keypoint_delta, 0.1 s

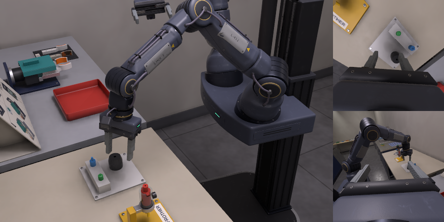R -56 444 1335, 19 14 -97, -98 6 -18, 110. L -155 694 883, -11 99 -8, -91 -7 41, 59. Camera 791, -1 53 85, 100 2 0

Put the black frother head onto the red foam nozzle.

R500500500500500500500500500 L474520527515506506522499523
